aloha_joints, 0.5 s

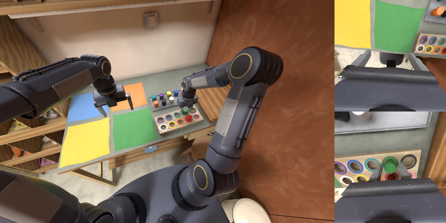R joints 9 29 -2 102 -26 47 7, 453 -299 51, 0 0 -100, -1 -100 0, 46. L joints -33 26 -6 89 -16 75 33, 441 67 228, 0 0 -100, 0 -100 0, 110. Torso joints 468. Base. Camera 43 -26 674, 57 -21 -80, -34 -94 0
[-0.577, 0.455, -0.109, 1.550, -0.272, 1.313, 0.568, 1.00, 0.160, 0.513, -0.031, 1.789, -0.450, 0.827, 0.126, 0.42, 0.468, 0.000, 0.000, 0.000]

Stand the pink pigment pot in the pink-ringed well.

[-0.577, 0.456, -0.109, 1.550, -0.272, 1.313, 0.568, 1.00, 0.139, 0.439, -0.009, 1.710, -0.412, 0.981, 0.089, 0.42, 0.468, 0.000, 0.000, 0.000]
